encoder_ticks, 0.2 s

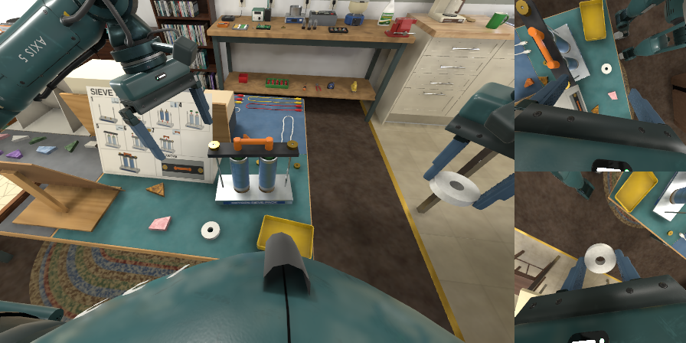R joints 125 68 -98 131 -65 100 -70, 307 -254 1154, 1 -1 -100, 71 70 0, 53. L joints 80 48 -57 110 -76 107 -55, 397 177 1137, -8 -23 -97, -87 49 -4, 110. Torso joints 454. Base. Head 6 49. Camera 107 8 1379, 66 7 -75, 10 -99 0
3469,2824,932,3540,1312,3186,1248,53,2962,2596,1404,3304,1185,3267,1427,110,454,0,0,2048,2114,2603

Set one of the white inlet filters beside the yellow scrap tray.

3469,2824,932,3540,1313,3186,1248,42,3028,2530,1316,3285,1145,3266,1506,110,453,0,0,2048,2114,2603
